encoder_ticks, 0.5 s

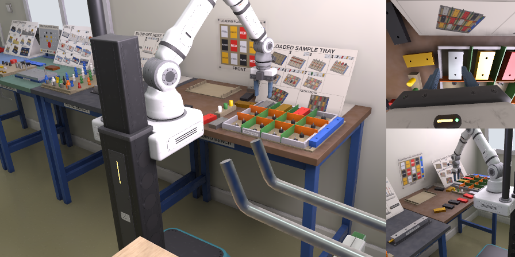R joints 18 36 108 0 36 -21, 549 -159 83, 0 0 -100, 6 -100 0, 54. Torso joints 555. Base. Camera -989 -978 673, 71 58 -40, 61 -79 -6
2251,2462,3276,2042,2455,1809,54,555,0,0,2048

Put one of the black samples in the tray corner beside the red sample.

2105,2496,3204,2046,2491,1906,54,555,0,0,2048
